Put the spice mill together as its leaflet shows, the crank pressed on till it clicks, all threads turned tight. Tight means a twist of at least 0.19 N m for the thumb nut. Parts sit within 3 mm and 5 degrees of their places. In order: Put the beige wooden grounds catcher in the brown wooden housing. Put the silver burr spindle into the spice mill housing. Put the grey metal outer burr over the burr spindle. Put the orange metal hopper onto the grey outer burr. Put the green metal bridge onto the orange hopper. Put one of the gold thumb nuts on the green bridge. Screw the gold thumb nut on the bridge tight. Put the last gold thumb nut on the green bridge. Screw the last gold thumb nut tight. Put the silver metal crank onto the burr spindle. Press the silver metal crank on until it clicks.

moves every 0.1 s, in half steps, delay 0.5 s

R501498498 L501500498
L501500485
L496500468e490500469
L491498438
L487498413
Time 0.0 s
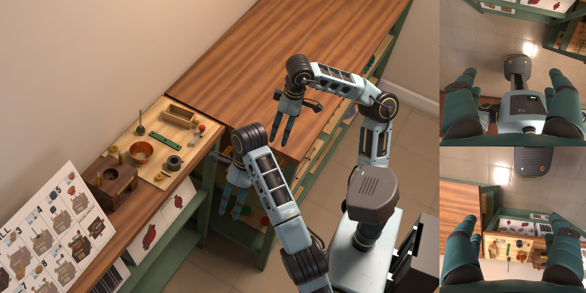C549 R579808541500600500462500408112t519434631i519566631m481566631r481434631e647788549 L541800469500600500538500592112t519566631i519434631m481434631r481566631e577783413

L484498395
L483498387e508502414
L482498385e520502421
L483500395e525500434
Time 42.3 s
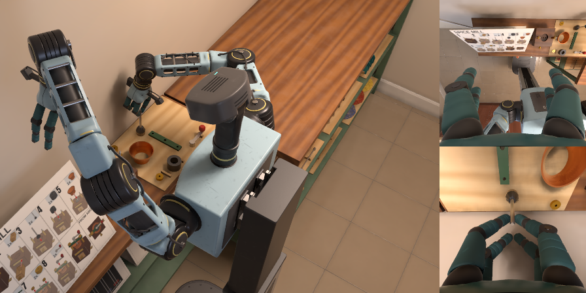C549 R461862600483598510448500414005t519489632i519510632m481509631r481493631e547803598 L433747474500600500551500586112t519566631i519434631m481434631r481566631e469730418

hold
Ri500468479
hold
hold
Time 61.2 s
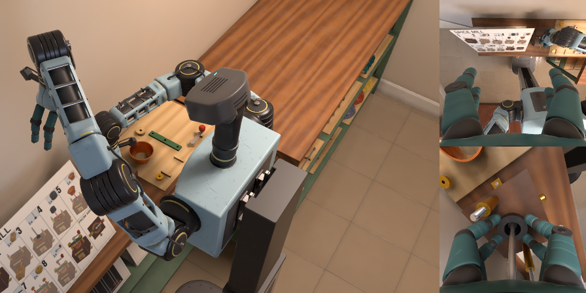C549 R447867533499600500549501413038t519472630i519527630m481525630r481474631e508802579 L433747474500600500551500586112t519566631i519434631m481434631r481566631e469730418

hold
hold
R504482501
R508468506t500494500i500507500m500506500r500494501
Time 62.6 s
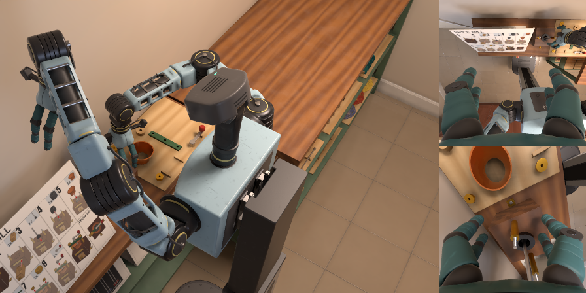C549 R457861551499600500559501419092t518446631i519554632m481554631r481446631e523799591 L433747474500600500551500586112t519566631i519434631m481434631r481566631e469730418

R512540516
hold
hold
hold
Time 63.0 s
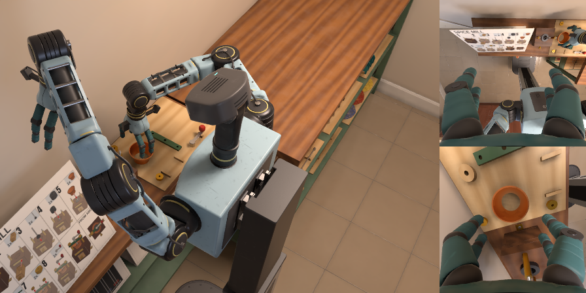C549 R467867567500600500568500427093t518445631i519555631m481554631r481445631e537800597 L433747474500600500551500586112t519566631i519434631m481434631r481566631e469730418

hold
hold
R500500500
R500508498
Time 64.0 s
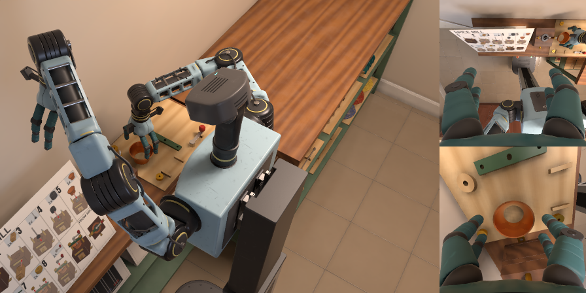C549 R468873569500600500569500428093t518445631i519555631m481554631r481445631e538802597 L433747474500600500551500586112t519566631i519434631m481434631r481566631e469730418

Re496496499
R502502500
hold
Rt500512500i500489500m500489500r500513500
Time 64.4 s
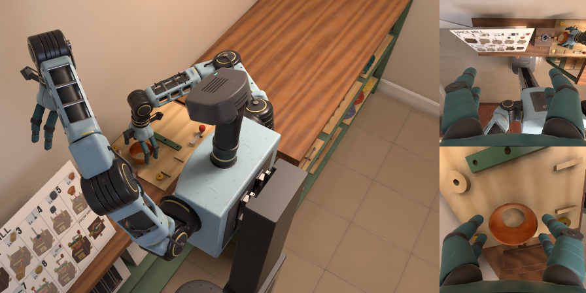C549 R468880569500600500569500428093t518445631i519555631m481554631r481445631e537805596 L433747474500600500551500586112t519566631i519434631m481434631r481566631e469730418

hold
Rt500511500i500489500m500489500r500512500
Rt500510500i500490500m500489500r500511500
Rt500499500i500496500m500496500r500505500
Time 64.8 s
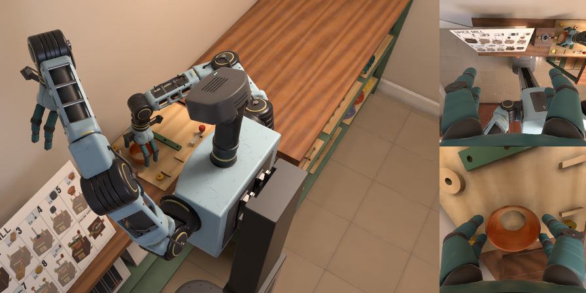C549 R468882569500600500569500428093t518445631i519555631m481554631r481445631e536805596 L433747474500600500551500586112t519566631i519434631m481434631r481566631e469730418

Rt500501500i500499500m500498500r500503500
Rt500505500i500492500m500491500r500509500
Rt500511499i500485499m500485499r500515499
Rt500512499i500482499m500482499r500518499
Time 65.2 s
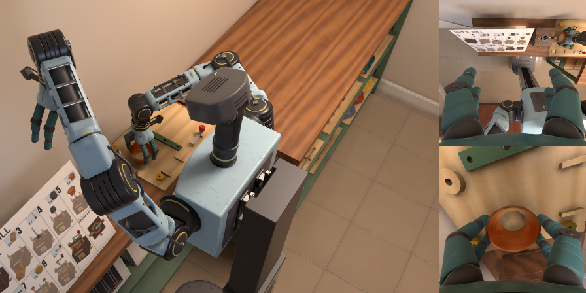C549 R468882569500600500569500428070t518458631i519544631m481544631r481458631e537805596 L433747474500600500551500586112t519566631i519434631m481434631r481566631e469730418

hold
hold
hold
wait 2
R500498498
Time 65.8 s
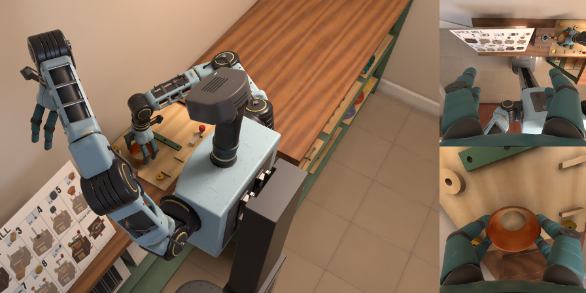C549 R468882569500600500569500428067t519460631i519543631m481542631r481460631e537805596 L433747474500600500551500586112t519566631i519434631m481434631r481566631e469730418

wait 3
R501480498
R501456498
R501422498
R501398494
R494382485500498500500
R485378471
R474384453500496498500
R464392437500496498500e440460482
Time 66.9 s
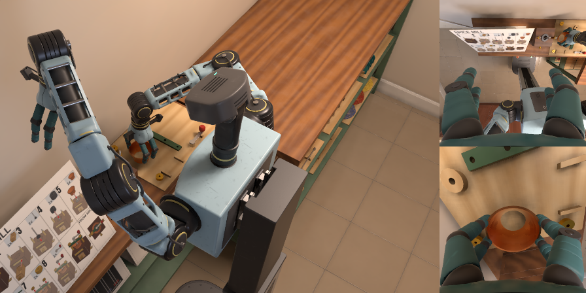C549 R468878569500600500569500428067t519460631i519543631m481542631r481460631e537803596 L433747474500600500551500586112t519566631i519434631m481434631r481566631e469730418

R454406421500494498500e425462471
R447416410500494500500e416460461
R446424404500494500500 Le499502502
R445432402500494500500
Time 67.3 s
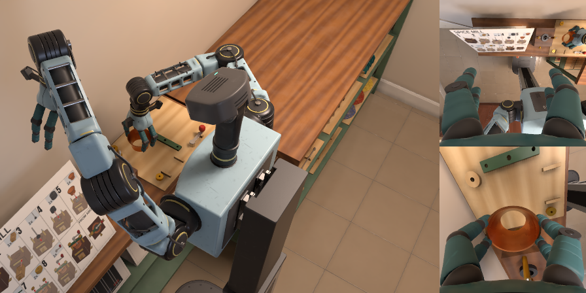C549 R466858566499600500569501428067t519460631i519543631m481542631r481460631e535796596 L433747474500600500551500586112t519566631i519434631m481434631r481566631e469730418

R445448400498492500500
R446474404498492500500
R461524431
R478570462
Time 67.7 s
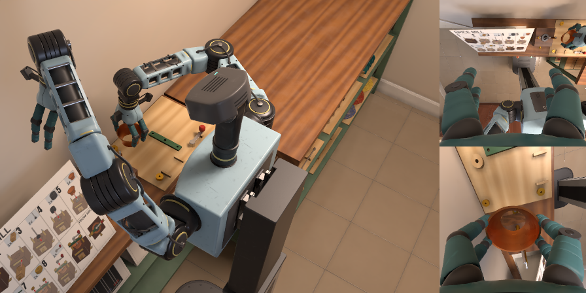C549 R458842552500600500572500430067t519460631i519543631m481542631r481460631e522789591 L433747474500600500551500586112t519566631i519434631m481434631r481566631e469730418

R495592489
R504590499
R505576503
R504560501
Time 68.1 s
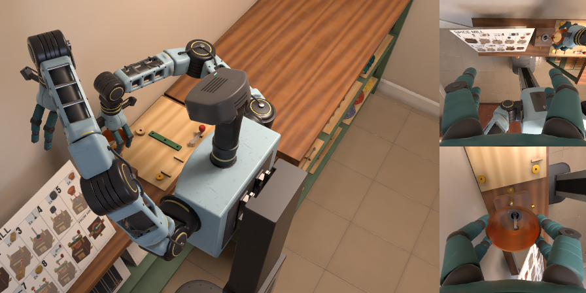C549 R448834536501600500575499434067t519460631i519543631m481542631r481460631e508786580 L433747474500600500551500586112t519566631i519434631m481434631r481566631e469730418

R504540499
R504524499
R502510500
hold
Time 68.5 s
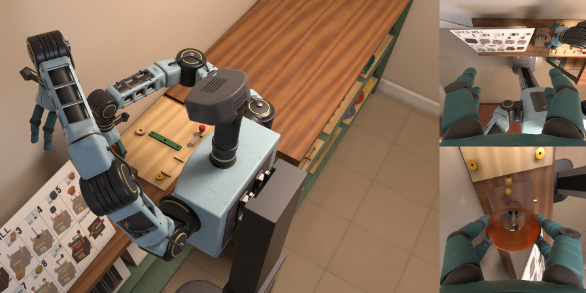C549 R446849533501600500575499434067t519460631i519543631m481542631r481460631e507794579 L433747474500600500551500586112t519566631i519434631m481434631r481566631e469730418

hold
hold
hold
hold
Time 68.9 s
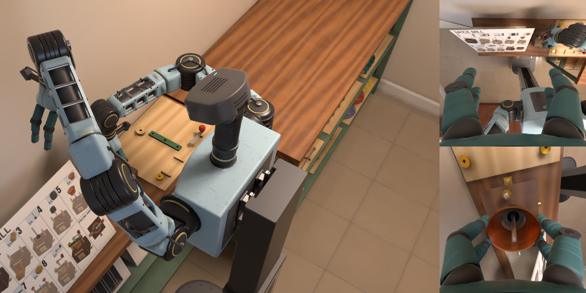C549 R446855533501600500575499434067t519460631i519543631m481542631r481460631e507796579 L433747474500600500551500586112t519566631i519434631m481434631r481566631e469730418

R504500501
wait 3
R504504501
R504510501
R504512501
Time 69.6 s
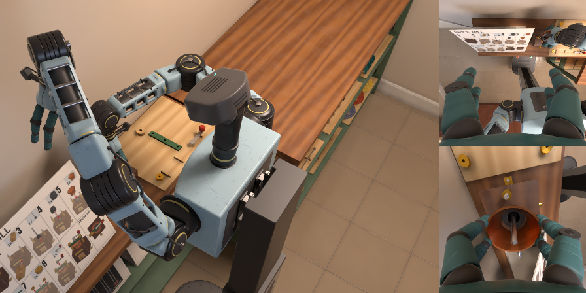C549 R446856533500600500575500434067t519460631i519543631m481542631r481460631e507797579 L433747474500600500551500586112t519566631i519434631m481434631r481566631e469730418

R504512501
R502510500
R502510500500500502500
R502506500
hold
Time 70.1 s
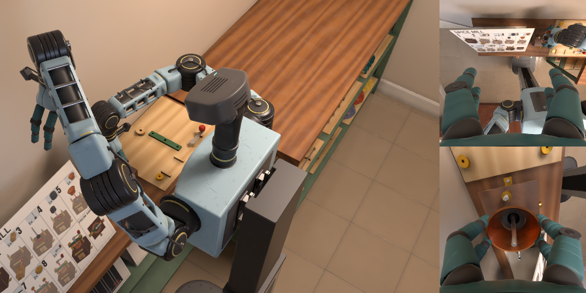C549 R447857533500600500575499434067t519460631i519543631m481542631r481460631e507797580 L433747474500600500551500586112t519566631i519434631m481434631r481566631e469730418

hold
hold
R502504500
R502510500
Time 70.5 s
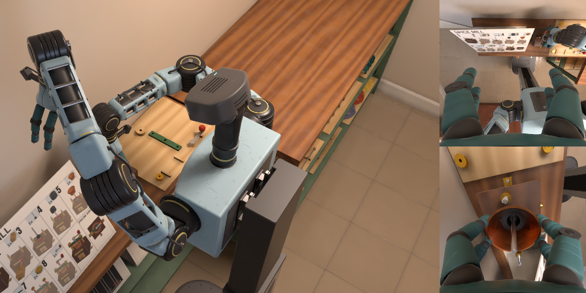C549 R447859533500600500575500434067t519460631i519543631m481542631r481460631e508798580 L433747474500600500551500586112t519566631i519434631m481434631r481566631e469730418

hold
R504504499t500507500i500487500m500487500r500512499
Rt500502500i500496500m500496500r500504500
Rt500499500i500501500m500501500r500499500
R502498500t500497500i500503500m500503500r500497500
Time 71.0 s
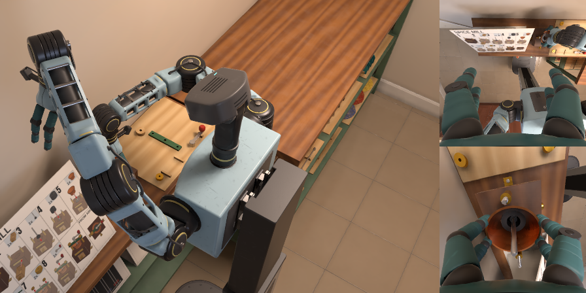C549 R447860533500600500575500434067t519460631i519543631m481542631r481460631e508799580 L433747474500600500551500586112t519566631i519434631m481434631r481566631e469730418

Rt500495500i500505500m500505500r500495500e498494499
Rt500487500i500512500m500512500r500487500
Ri500512500
Rt500493500i500505500m500506500r500492500
Rt500499500m500501500
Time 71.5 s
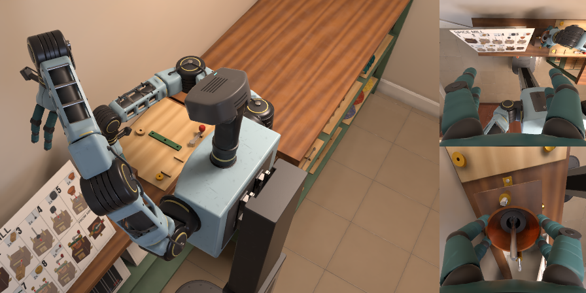C549 R447861533500600500575500434070t519458631i519544631m481544631r481458631e508799580 L433747474500600500551500586112t519566631i519434631m481434631r481566631e469730418

hold
hold
hold
R502480500
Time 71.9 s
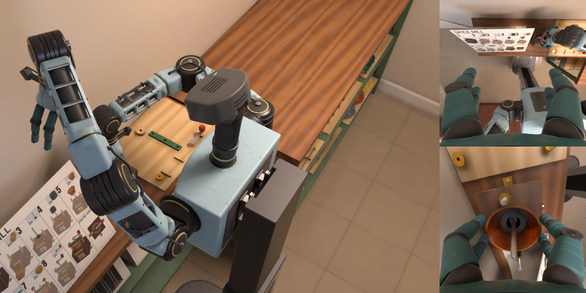C549 R447861533500600500575500434092t519446631i519555631m481554631r481448631e507798580 L433747474500600500551500586112t519566631i519434631m481434631r481566631e469730418

R505460503500502500500t500506500i500495500m500495500r500505500
R514440515500510500500t500512500i500489500m500489500r500511500
R527436533500522500500t500512500m500489500r500511500
R545460557500540500500t500512500i500489500m500489500r500511500
R559490580500556500500t500512500i500489500m500489500r500511500e569492553
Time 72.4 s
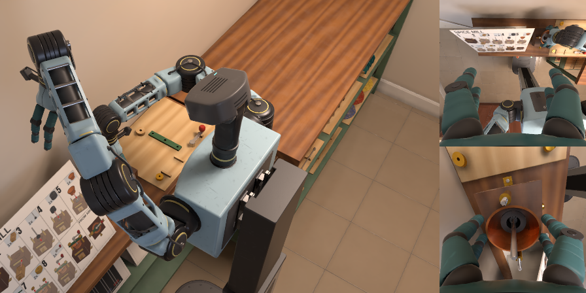C549 R447860533500600500575500434091t519446631i519553631m481554631r481447631e508798580 L433747474500600500551500586112t519566631i519434631m481434631r481566631e469730418

R568522594500566498500t500512500i500489500m500489500r500511500e587502559
R574540599500570498500t500511500i500489500m500489500r500512500
R574548599500570498500t500505500i500490500m500490500r500510500
R574550599500570498500t500503500i500495500m500495500r500505500
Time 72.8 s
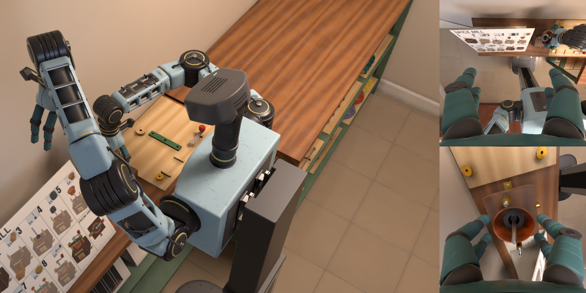C549 R450851538499600500567501426068t519459631i519544631m481544631r481457631e512794584 L432747474500600500551500586112t519566631i519434631m481434631r481566631e469730418

R573550597500570498500
R573550597500568498500t500506499i500493498m500493498r500507498
R571550598501568498500t500501500i500498500m500499500r500501500
R571552596502568500500i500498500m500498500r500501500
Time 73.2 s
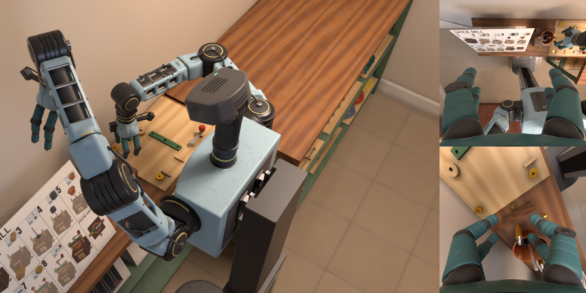C549 R462856555499600500532500405044t519472631i519532632m481532632r481469631e528795594 L433747474500600500551500586112t519566631i519434631m481434631r481566631e469730418

R568554592502566500500e580506505
R564554585502562500500e568502502
R550552568502548500500
R536550547500534500500
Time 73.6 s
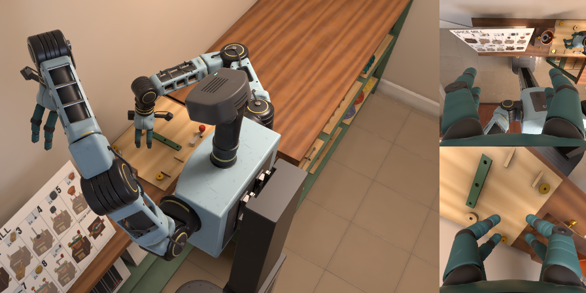C549 R474865572499600499491499400035t519475631i519526631m481526631r481474631e546799599 L433747474500600500551500586112t519566631i519434631m481434631r481566631e469730418

R520534524500518500500
hold
hold
R501500498
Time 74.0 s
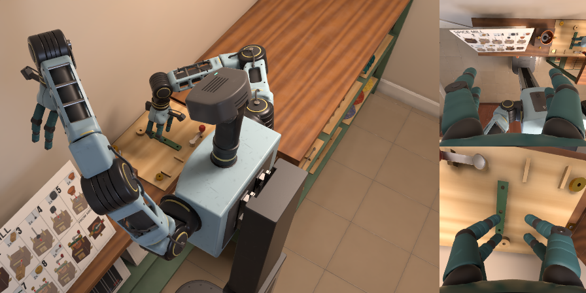C549 R484873586500600500458500409037t519473631i519527631m481527631r481473631e556799599 L433747474500600500551500586112t519566631i519434631m481434631r481566631e469730418

hold
hold
hold
R500498498
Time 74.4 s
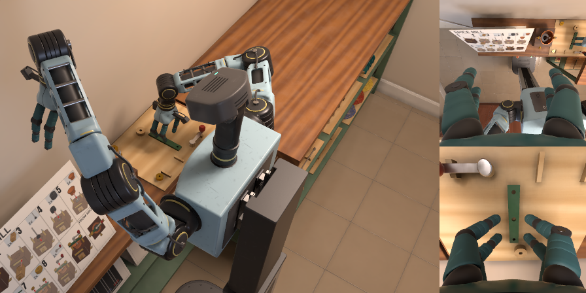C549 R488879590500600500448500414037t519473631i519527631m481527631r481473631e561800599 L433747474500600500551500586112t519566631i519434631m481434631r481566631e469730418

R497498497
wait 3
R503512495
R502526493
R502536493
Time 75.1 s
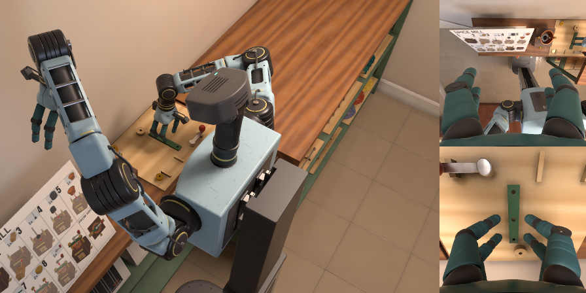C549 R488879590500600500448500414037t519473631i519527631m481527631r481473631e560801599 L433747474500600500551500586112t519566631i519434631m481434631r481566631e469730418

R501536496
R501532498
R500524498
R501514498
R501506498
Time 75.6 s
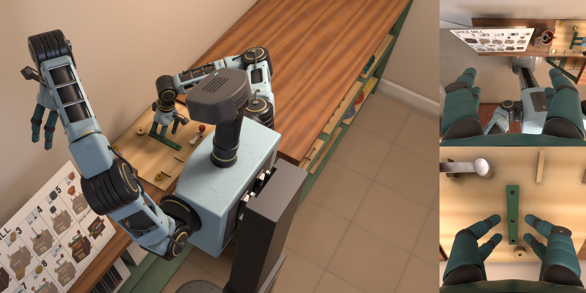C549 R488882590500600500448500414037t519473631i519527631m481527631r481473631e559802599 L433747474500600500551500586112t519566631i519434631m481434631r481566631e469730418

hold
Rt500505500i500495500m500495500r500505500
hold
Rm500495500
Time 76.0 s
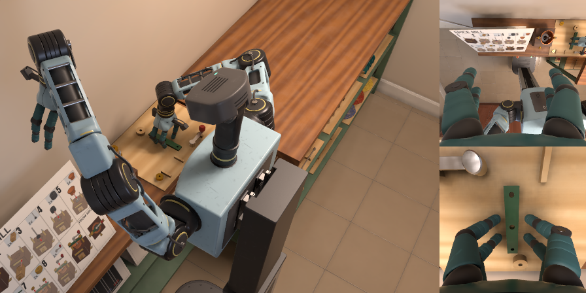C549 R488887590500600500448500414037t519473631i519527631m481527631r481473631e558803599 L433747474500600500551500586112t519566631i519434631m481434631r481566631e469730418

Rt500505500i500494500m500494500r500505500
Rt500505500m500495500r500505500
Rt500505500i500494500m500495500r500505500
Rt500505500i500494500m500494500r500505500
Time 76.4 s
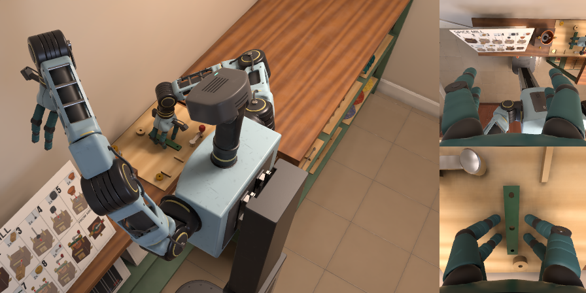C549 R487887590500600500448500414034t519475631i519525631m481524631r481475631e558803599 L433747474500600500551500586112t519566631i519434631m481434631r481566631e469730418

Rt500505500i500494500m500495500r500505500
Rt500505500i500494500m500497500r500505500
Rt500501500i500494500m500500499r500501500
Rt500506498i500491497m500490497r500509497
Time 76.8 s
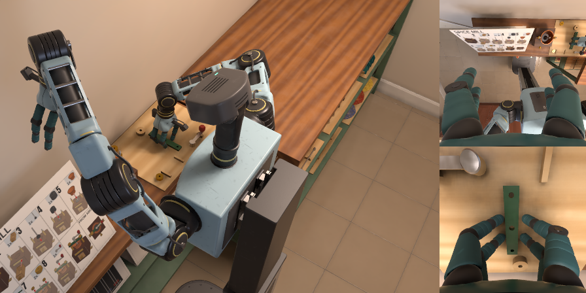C549 R487887590500600500448500414026t519479631i519522631m481520631r481480631e558803599 L433747474500600500551500586112t519566631i519434631m481434631r481566631e469730418

Rt500516493i500476489m500475488r500524489
Rt500525488i500464479m500464479r500536479
Rt500525486i500463476m500462476r500537476
Rr500536477
Rt500518491i500470481m500471482r500529482
Rt500518491i500470481m500479486
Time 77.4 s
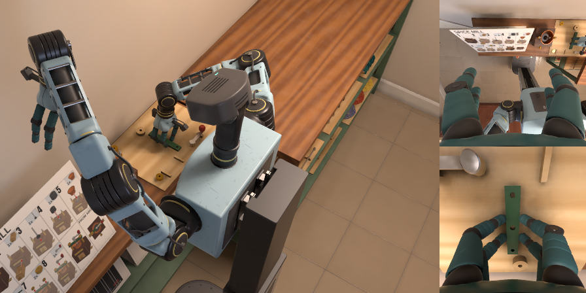C549 R487887589500600500448500414017t519484631i519517631m481516631r481483631e558803599 L433747474500600500551500586112t519566631i519434631m481434631r481566631e469730418

Rt500518490i500470480m500479485r500527482
hold
hold
R502490500
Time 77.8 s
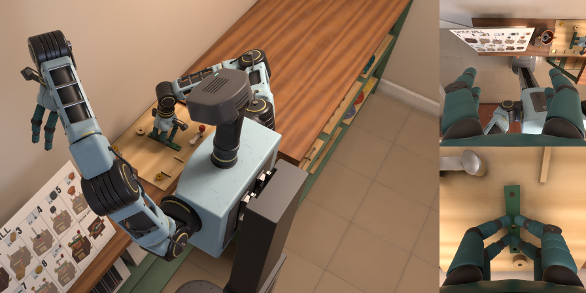C549 R487887589500600500448500414004t518490628i519510629m481502625r481492628e558803599 L433747474500600500551500586112t519566631i519434631m481434631r481566631e469730418

R501470496500502500500
R498448474500516500500
R495434446500532500500
R492430416502548500500
R488428400500560500500e469488501
R484432393500566500500e455486501
R478434394498568500500
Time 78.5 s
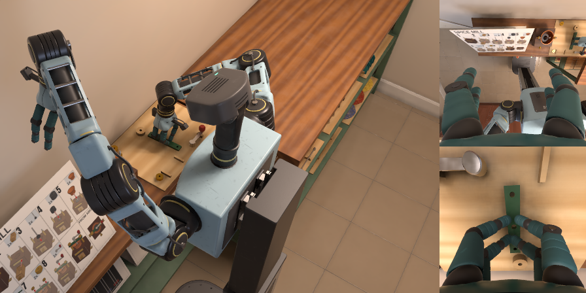C549 R487884589500600500447500415004t518491628i519511629m481502626r481492628e559802599 L432747475500600500551500586112t519566631i519434631m481434631r481566631e469730418

R470436396498568499500
R464436402498568499500
R454434406500568498500
R446436412500568500500
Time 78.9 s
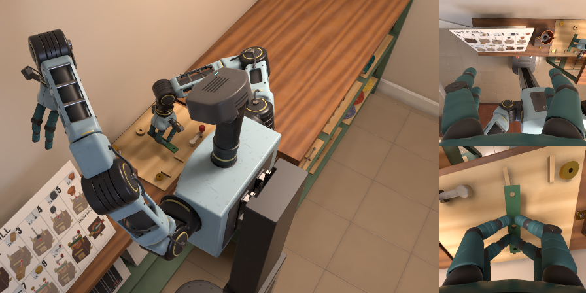C549 R486872576499600501425500434004t518491628i519511629m481502626r481492628e556800599 L433747474500600500551500586112t519566631i519434631m481434631r481566631e469730418

R433436420498568500500
R424436426499568502500e401480465
R413436433499568502500e398472455
R407436438500566502500
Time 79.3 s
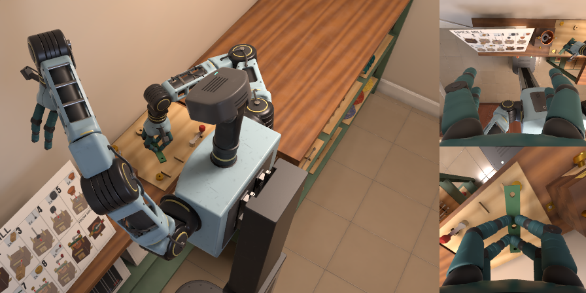C549 R480861558500600500405500469004t518491628i519511629m481502626r481492628e542799598 L433747474500600500551500586112t519566631i519434631m481434631r481566631e469730418

R406440443500564502500
R413450447500560502500
R435476460499546502500
R459502475499528502500
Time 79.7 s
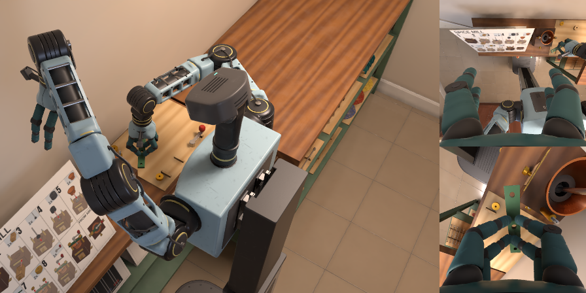C549 R468850545500600500400500510004t518491628i519511629m481502626r481492628e525796592 L433747474500600500551500586112t519566631i519434631m481434631r481566631e469730418

R481516488499514502500
R493514496
hold
R502502500500502502500
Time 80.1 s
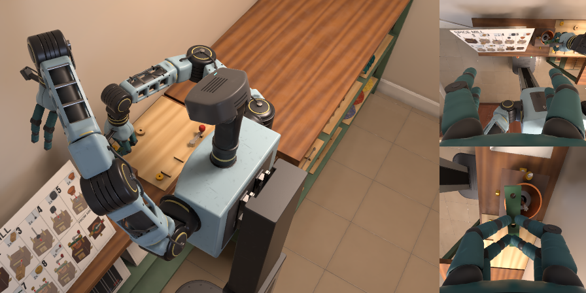C549 R453841536500600501410500543004t518490628i519511629m481502626r481492628e512792584 L433747474500600500551500586112t519566631i519434631m481434631r481566631e469730418

hold
hold
hold
R502500501
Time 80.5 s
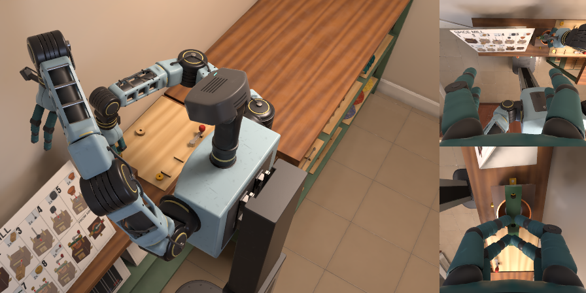C549 R447842532500600500416500554004t519490628i519511629m481502626r481492628e507793580 L433747474500600500551500586112t519566631i519434631m481434631r481566631e469730418

hold
R502500501
R503502503
hold
